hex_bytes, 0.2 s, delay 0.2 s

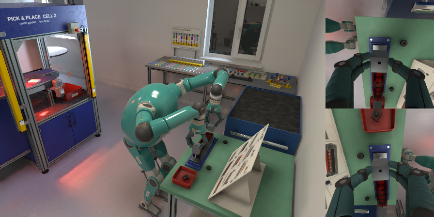R 196 740 986, 3 100 2, -87 2 49, 35, tips 0 -25 145, 12 26 147, -12 26 147. L 330 741 1221, 0 100 -1, 86 0 -51, 35, tips 0 25 145, 12 -26 146, -12 -26 146. Base. Camera 874, 1 46 89, 100 -1 0

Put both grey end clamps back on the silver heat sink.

7FB80083B800800800D718008008008008008008008008007FB80483C800800800D72800800800800800800800800800800800800
